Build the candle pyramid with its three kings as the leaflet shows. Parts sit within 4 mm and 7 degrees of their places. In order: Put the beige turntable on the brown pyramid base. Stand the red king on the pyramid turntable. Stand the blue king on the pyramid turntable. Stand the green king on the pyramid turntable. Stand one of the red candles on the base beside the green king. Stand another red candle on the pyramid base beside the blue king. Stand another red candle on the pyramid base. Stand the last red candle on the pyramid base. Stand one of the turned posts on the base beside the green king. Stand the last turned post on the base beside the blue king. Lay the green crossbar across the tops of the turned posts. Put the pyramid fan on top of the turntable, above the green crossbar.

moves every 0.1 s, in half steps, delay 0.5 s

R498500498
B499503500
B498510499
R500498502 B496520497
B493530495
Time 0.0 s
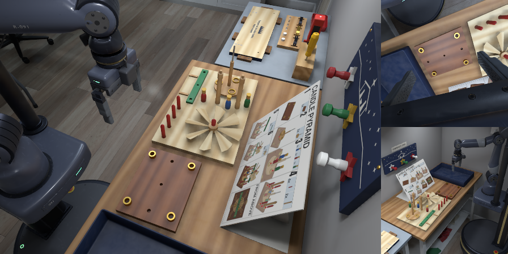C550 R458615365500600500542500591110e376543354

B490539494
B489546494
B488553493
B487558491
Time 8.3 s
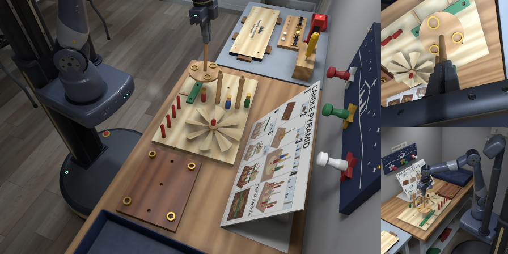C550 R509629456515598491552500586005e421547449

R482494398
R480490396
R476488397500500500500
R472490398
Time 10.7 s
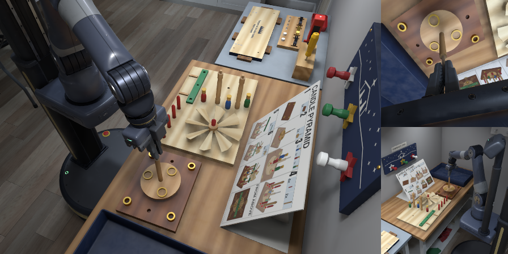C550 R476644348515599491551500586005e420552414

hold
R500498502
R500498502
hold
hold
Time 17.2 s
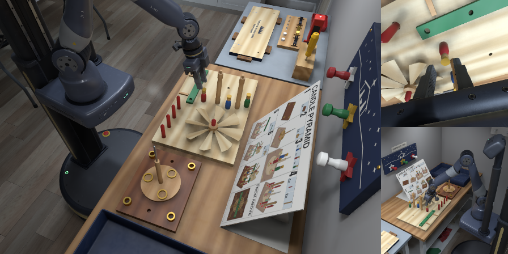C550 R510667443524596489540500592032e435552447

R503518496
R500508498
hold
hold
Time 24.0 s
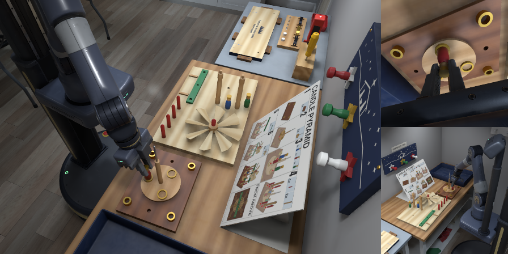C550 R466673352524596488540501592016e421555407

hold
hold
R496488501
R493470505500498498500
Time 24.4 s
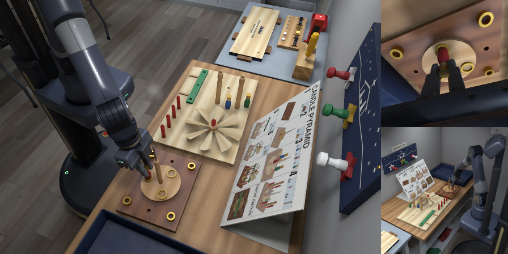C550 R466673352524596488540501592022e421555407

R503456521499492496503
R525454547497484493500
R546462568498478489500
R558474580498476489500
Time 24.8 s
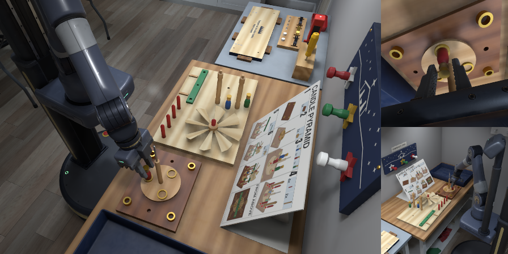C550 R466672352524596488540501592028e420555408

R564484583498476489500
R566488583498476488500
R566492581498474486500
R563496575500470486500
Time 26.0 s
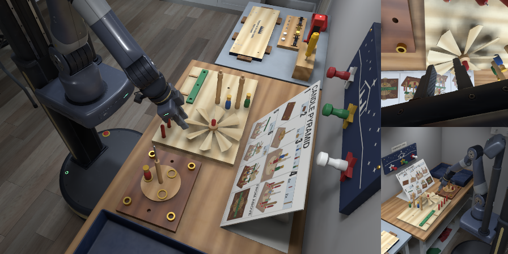C550 R497661393549587505487501599031e422549425

R565506573506468485500
R569508578506472487500
R567510575506476489500
R562516569507478491500
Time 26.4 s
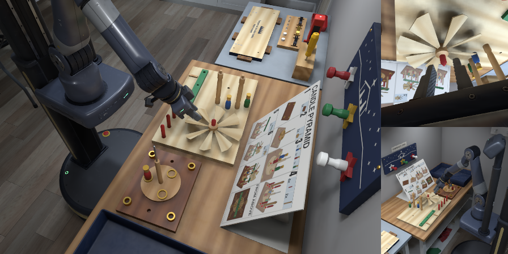C550 R509662406556579524461500592031e428552423

R550520555507482493500
R538522540505486495500
R523518524503492496500
R509508509
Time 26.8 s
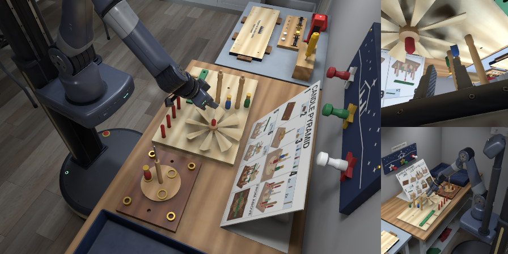C550 R522664420557573537445501583031e439557423

R500500502500498498500
hold
hold
R507508507
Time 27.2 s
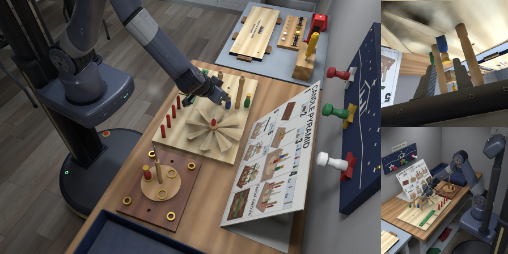C550 R532669430555570546436500577031e449563424

R516518515502502500500
R519524519
R518522515
R514518512
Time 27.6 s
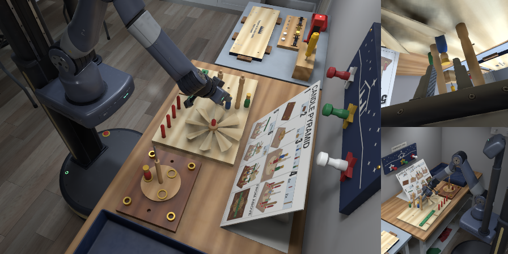C550 R532669430555569546435501576031e449564423

R509512509
hold
hold
R498498500
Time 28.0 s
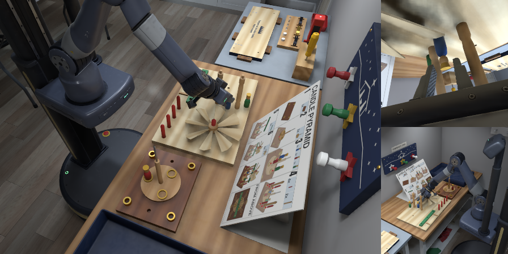C550 R536674433555569546436500577031e454567424

R498498500500500500477
hold
hold
hold
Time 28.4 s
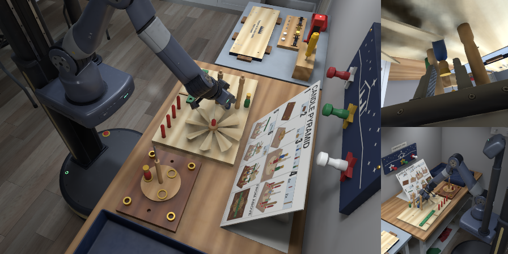C550 R537675435555569546436500577031e455569425

hold
hold
R498490500
R498476500
R495466493500506498500
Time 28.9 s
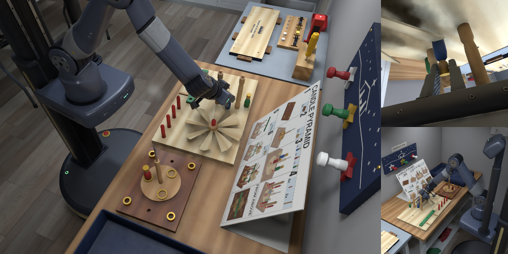C550 R537675435555569546436500577017e455569425

R489460482500518498500
R484458475500522500500
R480460475500520500500
R485470479500514500500
R493486491
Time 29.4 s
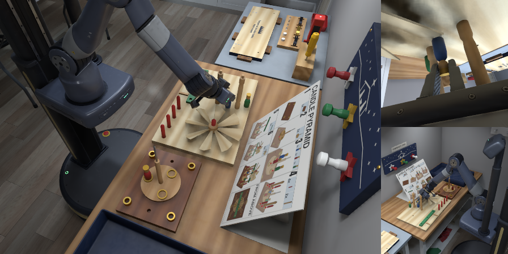C550 R537672435556569546436500577017e453566425

hold
hold
R495490493500508500500
R489480482500516500500
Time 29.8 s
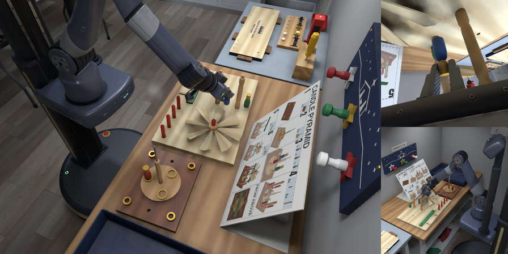C550 R534664430562569537448500586017e445560427

R479466468498524500500
R470452457500530500500
R464440448500534500500
R461438441500536500500
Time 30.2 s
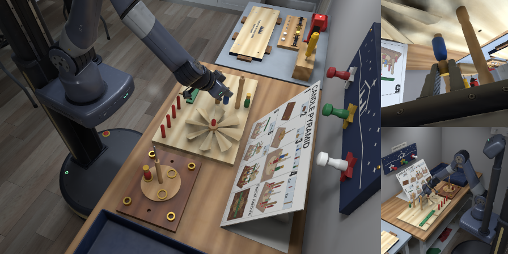C550 R534663428563569535452500587017e444559427

R463440441500536500500
R463442441500538500500
R464446446498538500500
R466450448498538500500
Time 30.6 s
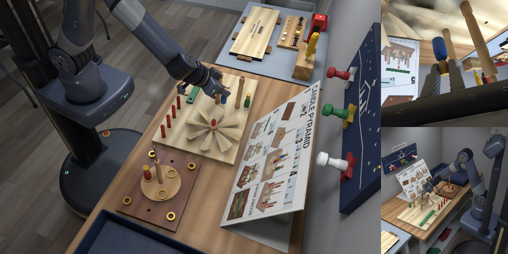C550 R529654421569569523468500595017e433552430

R469456453500536502500
R471464455502536502500
R474470457500538500500
R474476459500538500500
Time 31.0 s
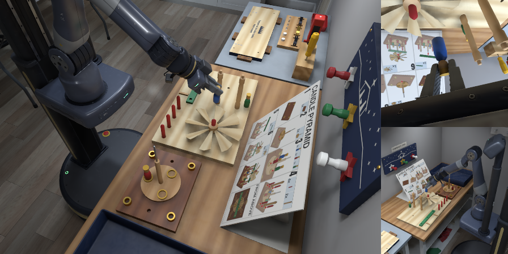C550 R520641407572569501499500600017e418547434

R474484461500536500500
R472490459500536500500
R470498457500538500500
R469504455500538500500
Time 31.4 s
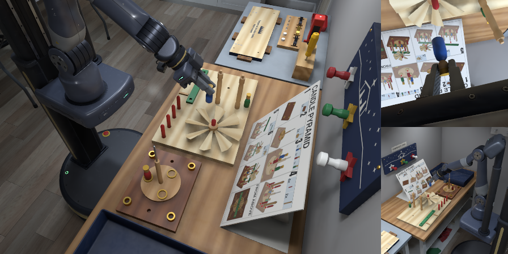C550 R514633398570570484523500597017e410544438

R467510450500538500500
R464518446500538500500
R461530441500538500500
R457542437502538500500
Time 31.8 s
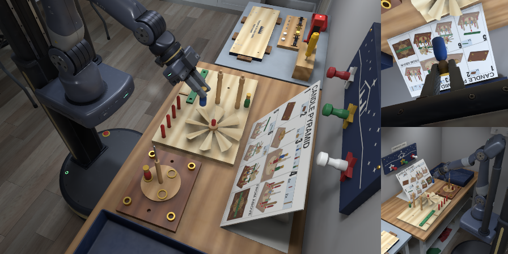C550 R509630390563570465548500588017e407544440

R454554434502538500500
R452564432500538500500
R454570434500536500500
R457574440500534500500
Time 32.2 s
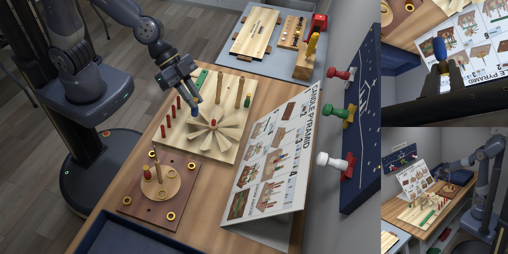C550 R501633379551570449571500571017e410545438

R465576454500530500500
R475570468500524500500
R483560479500518500500
R489542490500512500500
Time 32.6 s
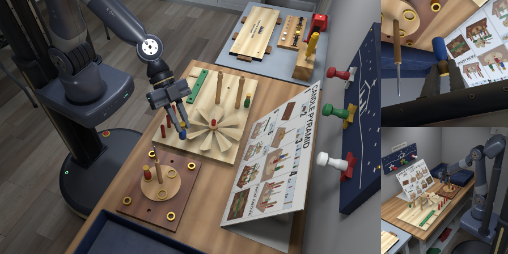C550 R492646364535570438588500548017e420548430

R494522497
R498506500500502500500
R498500502
hold
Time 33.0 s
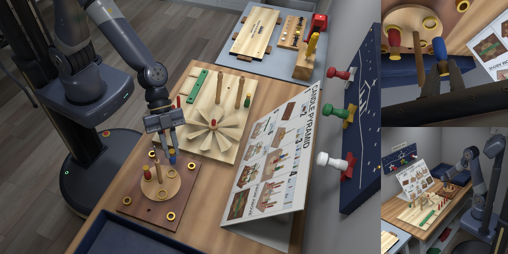C550 R485662354521570432596500529017e432554421

hold
R498502498
R498506498
R498508498
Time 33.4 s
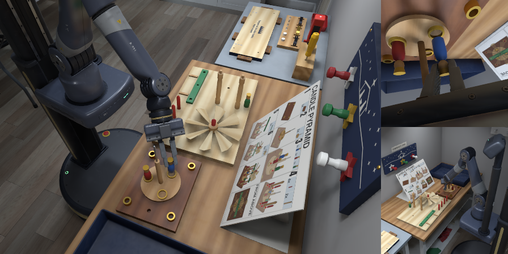C550 R485666354518570431597500525017e434556420

R498508498498500500500
R498508500
R500508502
R500510500
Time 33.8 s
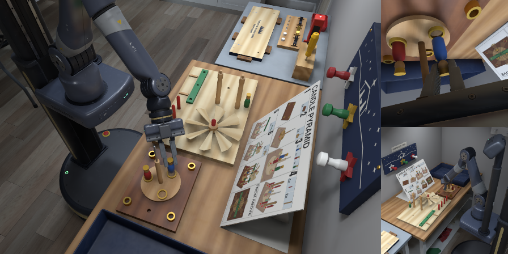C550 R484667353518570431597500525017e435556420

R498510500
R498508500
R498506500
R498504500
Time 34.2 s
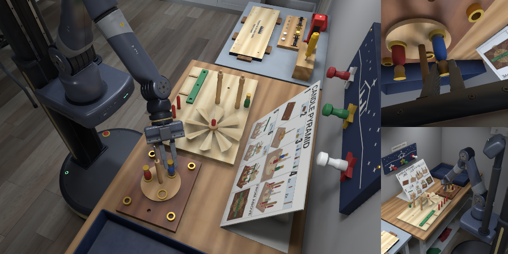C550 R485669353518569430597500525017e436557419

hold
hold
R498500500502500500512
hold
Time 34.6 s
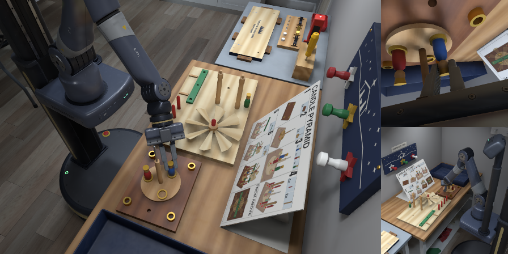C550 R485671353518569430597500525017e438558418

R500500500500500500500
hold
R499492508
R497478522
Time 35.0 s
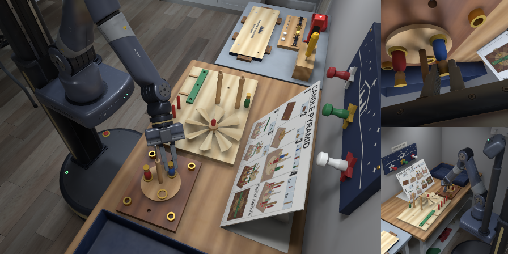C550 R485672353518570431597500525021e438558418

R508468542500502500503
R529464559500504500500
R547462572500504500500
R553464575498504500500
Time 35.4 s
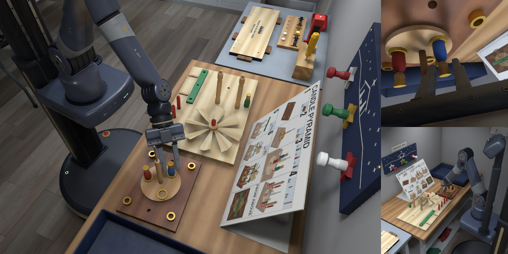C550 R485671354518570431597500525029e438558418

R556462580498504500500
R556462580500504500500
R556464578
R558464578500504500500
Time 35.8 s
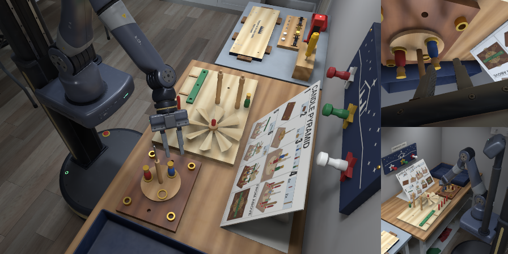C550 R492663368517570430597500523032e436554427

R558464578500504500500
R558464578500504500500
R558464578500504500500
R558464578500504500500
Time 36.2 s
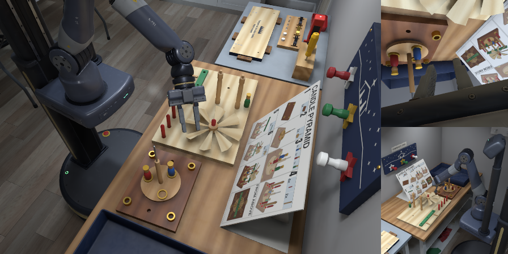C550 R504655386515569430598500520032e437554437

R557464576500504500500
R557462576500506498500
R556464578500508498500
R558470578500510500500
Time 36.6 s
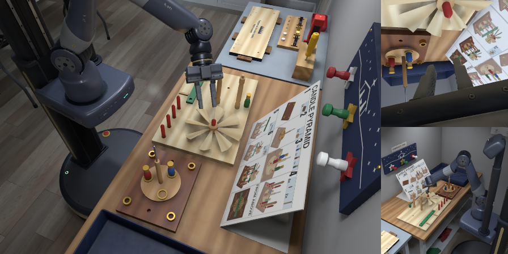C550 R516648401512569429599500517032e442556444

R558486578500512500500
R559508576500514500500
R557526574500514500500
R556542570500510498500
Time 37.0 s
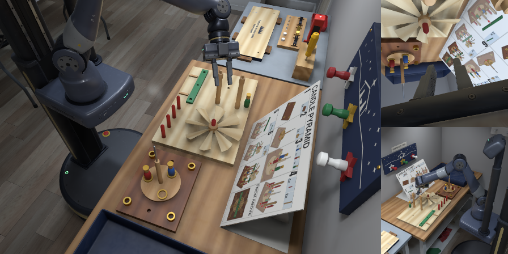C550 R528640419509570429599500512032e449560452

R555556561498508498500
R551570547498508498500
R543578521500506500500
R528578490500504500500
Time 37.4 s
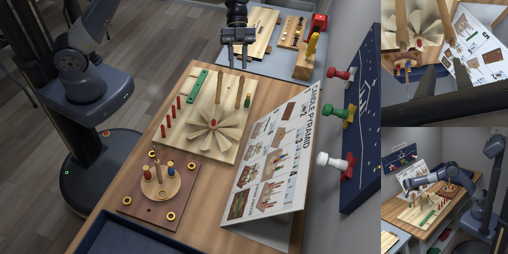C550 R542641436501570429600500502032e462574461

R515568472500504498500
R505552466
R500528476
R496512487
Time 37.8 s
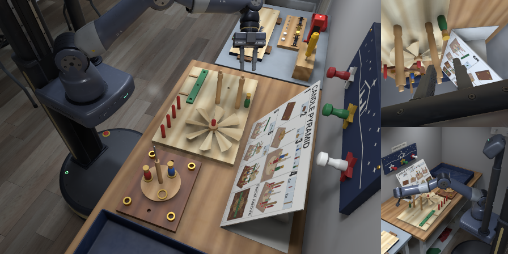C550 R553656447497570428600500496032e475595467

R497500495
hold
hold
hold
